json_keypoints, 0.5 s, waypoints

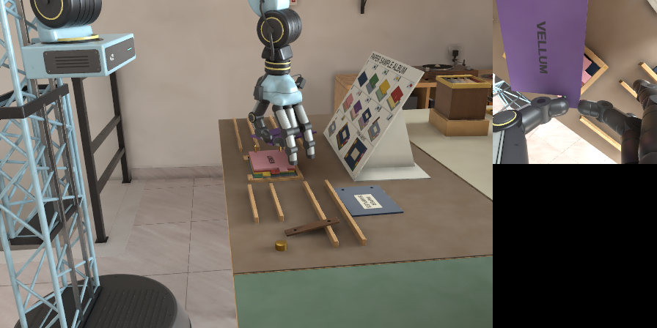R 588 -198 96, -6 7 -100, 66 -75 -10, 11, tips 0 -21 160, 30 95 176, 0 14 160, -30 94 176. Camera 526 -1330 448, -1 94 -34, 100 -1 -3
{"arm": {"points": [595.2, -207.0, 215.1, 577.6, -186.3, 97.2, 598.2, -209.7, 94.2], "thumb": [0.0, -20.9, 159.7], "index": [30.3, 94.9, 176.2], "middle": [0.0, 13.7, 160.3], "ring": [-30.3, 94.3, 176.5]}}

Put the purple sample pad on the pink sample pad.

{"arm": {"points": [617.2, -155.7, 209.8, 593.3, -151.9, 91.9, 613.0, -154.3, 89.5], "thumb": [0.0, -1.0, 144.8], "index": [30.3, 94.8, 176.2], "middle": [0.0, -12.3, 144.3], "ring": [-30.3, 94.3, 176.6]}}
